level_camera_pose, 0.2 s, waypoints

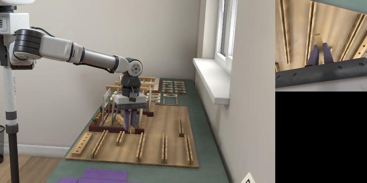R -15 423 1299, 1 100 -1, -94 0 -34, 13. Base. Camera 526, 1 22 98, 100 -3 0
R496606575501600499406500466013 B500500500

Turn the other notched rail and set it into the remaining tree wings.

R498598587500600500421500439000
